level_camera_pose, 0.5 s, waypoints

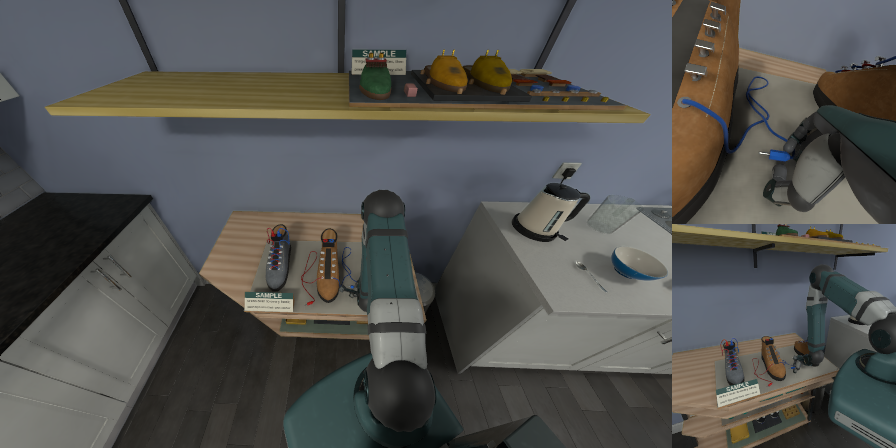R 77 892 538, -35 91 21, 48 -2 88, 10, tips 18 29 105, 17 66 107, 6 43 74. Base. Head -25 44. Camera 900, 0 69 73, 100 0 0
R519723385465591521548498588010t500500500i500500500m500500500 B500500500 E500500

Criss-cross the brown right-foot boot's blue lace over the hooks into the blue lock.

R518723385465591521547498588005t500503501i501495501
